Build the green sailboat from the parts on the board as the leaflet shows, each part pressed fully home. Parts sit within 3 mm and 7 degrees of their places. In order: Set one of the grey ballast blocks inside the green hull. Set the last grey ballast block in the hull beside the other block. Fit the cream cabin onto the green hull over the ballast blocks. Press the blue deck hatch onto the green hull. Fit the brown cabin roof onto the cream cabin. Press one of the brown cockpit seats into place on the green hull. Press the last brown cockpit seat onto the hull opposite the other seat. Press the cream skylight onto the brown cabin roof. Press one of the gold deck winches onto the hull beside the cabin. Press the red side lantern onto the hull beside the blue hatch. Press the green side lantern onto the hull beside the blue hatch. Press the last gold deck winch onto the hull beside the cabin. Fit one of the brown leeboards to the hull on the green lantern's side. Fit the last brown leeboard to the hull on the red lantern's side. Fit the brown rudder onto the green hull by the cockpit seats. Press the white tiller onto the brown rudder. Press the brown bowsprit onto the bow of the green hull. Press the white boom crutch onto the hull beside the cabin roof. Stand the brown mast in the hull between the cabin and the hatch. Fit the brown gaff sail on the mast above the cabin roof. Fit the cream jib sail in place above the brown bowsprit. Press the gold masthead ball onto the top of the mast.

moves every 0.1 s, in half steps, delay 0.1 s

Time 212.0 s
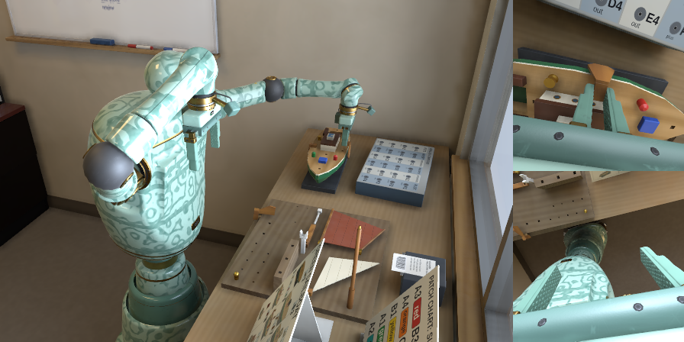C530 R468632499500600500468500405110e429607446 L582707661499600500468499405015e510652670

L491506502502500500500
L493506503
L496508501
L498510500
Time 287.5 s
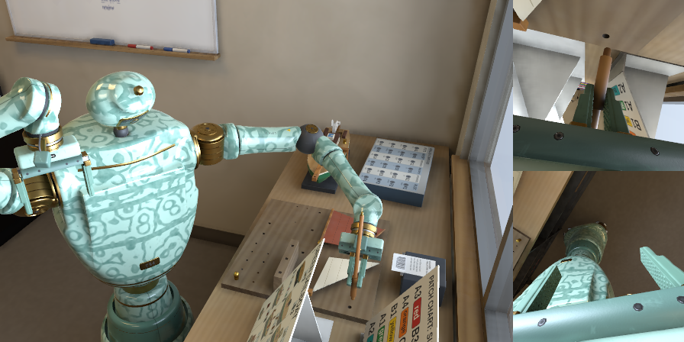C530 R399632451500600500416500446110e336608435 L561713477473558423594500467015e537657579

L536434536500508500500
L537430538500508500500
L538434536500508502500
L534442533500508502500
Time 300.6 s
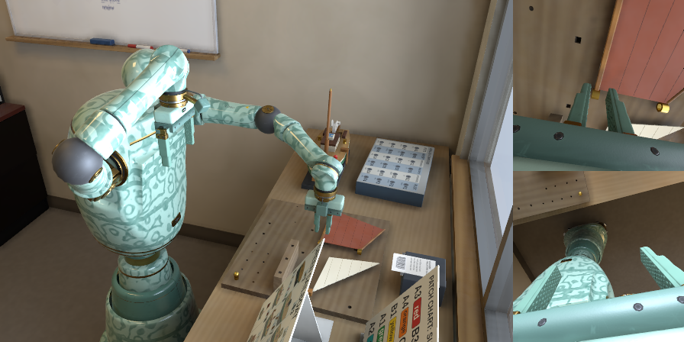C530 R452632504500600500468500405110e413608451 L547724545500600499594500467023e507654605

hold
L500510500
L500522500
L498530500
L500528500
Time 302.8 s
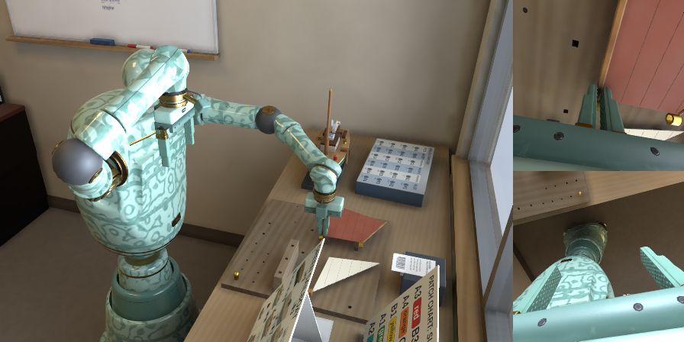C530 R452632503500600500468501405110e413608451 L548724548503600498595496468007e509652612

L518442561495500485500
L520444561495500485500
L517450555495500485500
L515458548495500487500
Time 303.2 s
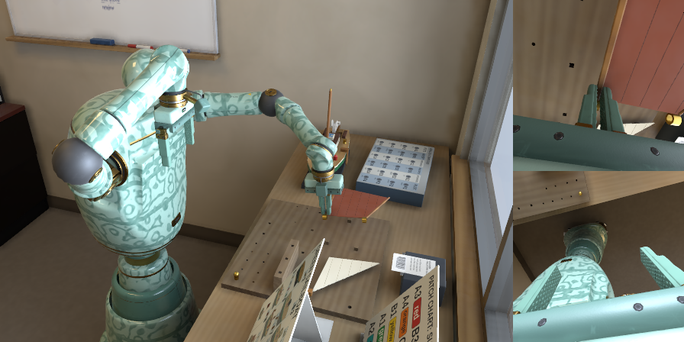C530 R452632504500600500468501405110e413608451 L553712560515599494593484468007e510644629

L510468539496500489500
L508476530498500491500
L505486517
hold
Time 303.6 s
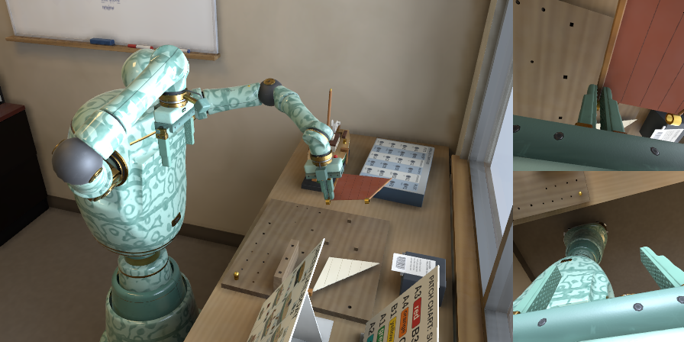C530 R452632504500600500468501405110e413608451 L555706568522597491592476469007e509642637

hold
hold
B499498500
B496491500
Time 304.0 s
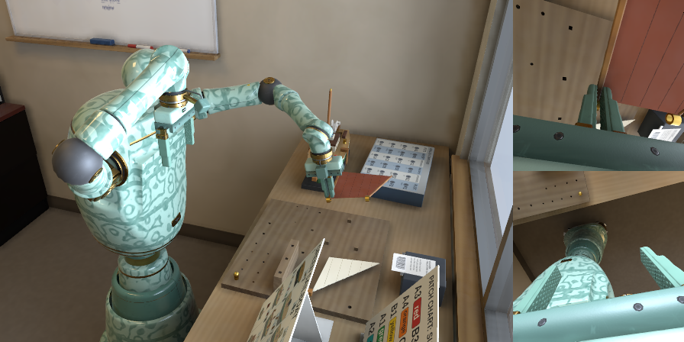C530 R452632503500600500468500405110e413608451 L555706568522597491592476469007e509642636

B492482500
B488473500
B485466500
B483460500
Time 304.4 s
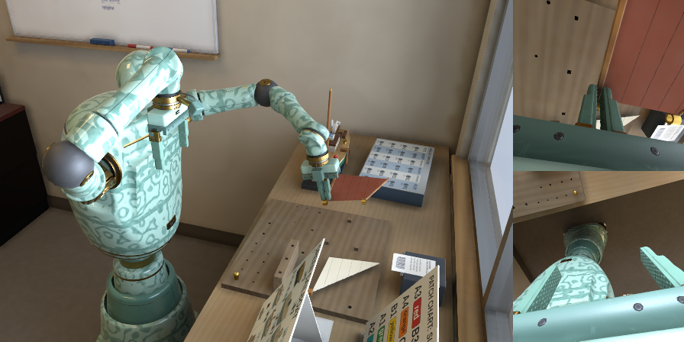C530 R447632499500600500468500405110e408607446 L551706563522597491592476469007e504642631

B482456500
B481456500
B481457500
B483461499
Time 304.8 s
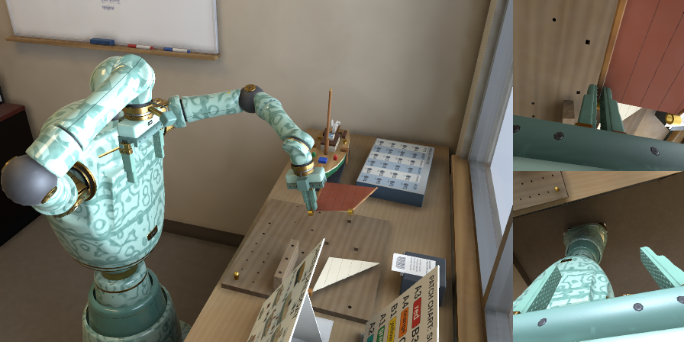C530 R435632484500600500468500405110e395607432 L538706548522597491592476469007e491642617

B486467499
B490475500
B493484500
hold
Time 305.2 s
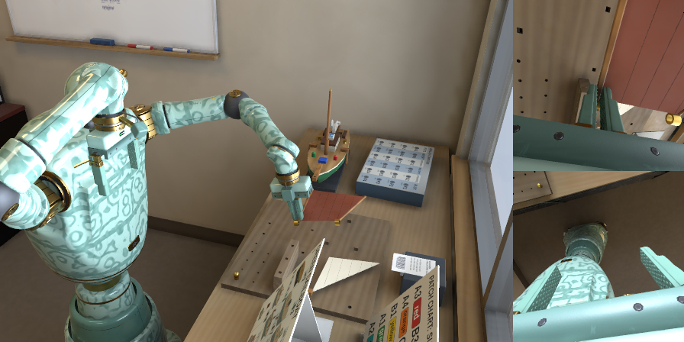C530 R423632471500600501468501405110e384608419 L527706536522597491592476468007e480642604

hold
hold
hold
hold
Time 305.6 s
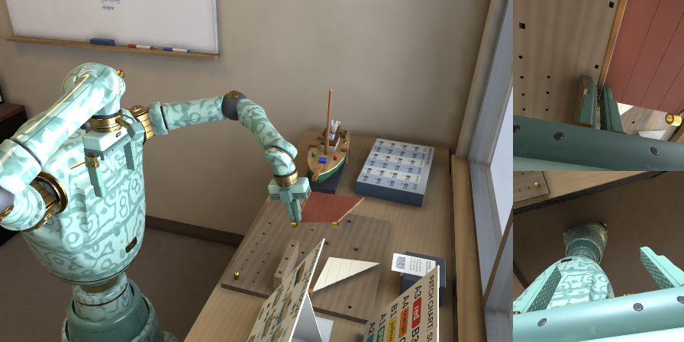C530 R423632472500600500468500405110e384608419 L527706536522597491592476468007e480642604

hold
hold
hold
hold
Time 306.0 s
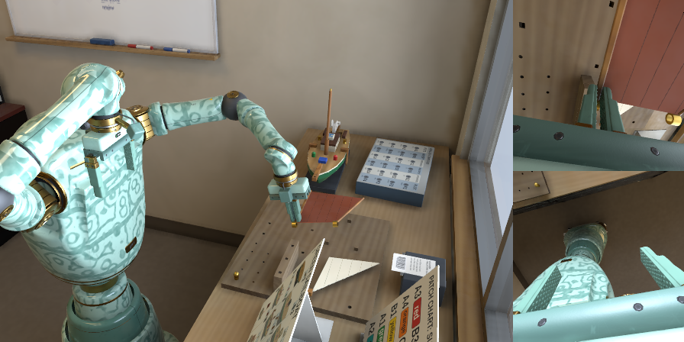C530 R423632471500600500468500405110e384608419 L526706535522597491592476468007e480642604

L498496500
L500484502
L500468502
L499450504
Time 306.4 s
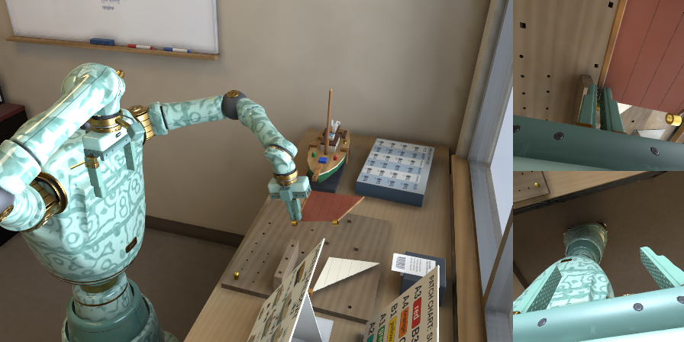C530 R423632471500600500468500405110e384608419 L526703536522597491592476468007e480640604

L501436506498500498500
L503418515499500496500
L507406526497500493500
L511400537496500489500
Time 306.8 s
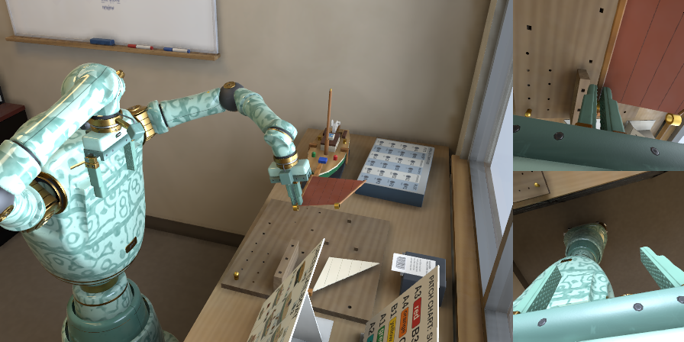C530 R423632471500600500468500405110e384608419 L527687539525596490591473469007e478632608

L515398548495500485500
L519402559495500483500
L522408570494498480500
L525416579492498478500
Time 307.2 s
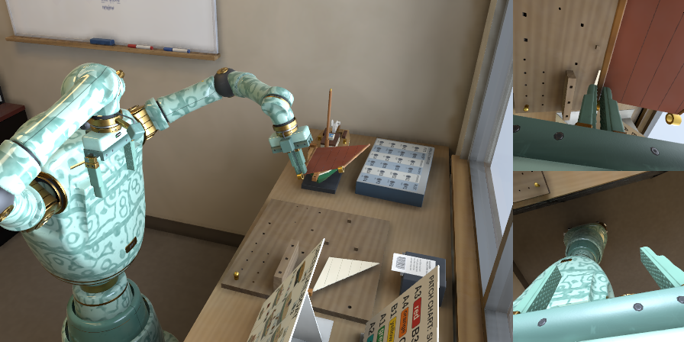C530 R423632471500600500468501405110e384608419 L531669548535593487588463470007e474626616

L526424583493500476500
L528428592493500472500
L530436594491498472500
L531442598491498472500
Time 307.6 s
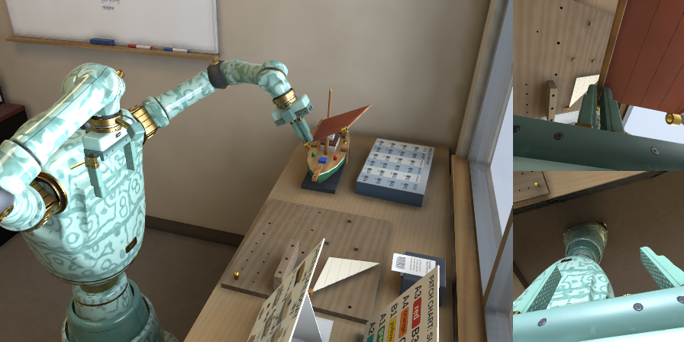C530 R423632471500600501468501405110e384608419 L537653566551584482580446473007e467624631

L533448601490500469500e457520569
L532454603490500469500
L531458606490498469500
L531464608490498469500
